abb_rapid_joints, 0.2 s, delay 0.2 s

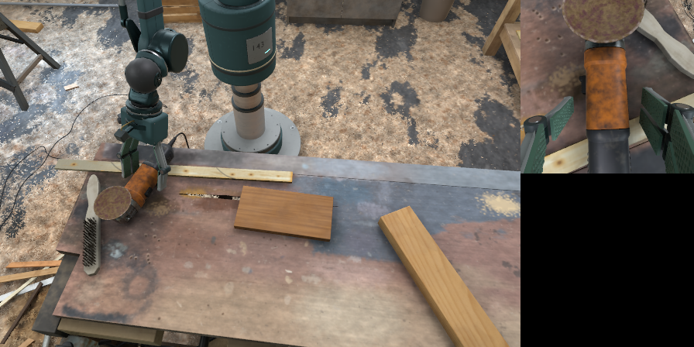R joints 57 36 161 -5 66 -169, 423 -646 43, 16 -39 -91, -92 -39 0, 105. Torso joints 169. Camera 1110 -703 898, -47 31 -83, 61 79 -5
MoveAbsJ [57.0,36.2,160.7,-4.6,65.6,-169.0], vmax, fine, tool0;
g_MoveTo 104.7;
Set_torso [168.9];

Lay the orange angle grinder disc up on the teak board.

MoveAbsJ [56.9,36.2,160.6,-4.6,65.9,-169.0], vmax, fine, tool0;
g_MoveTo 64.7;
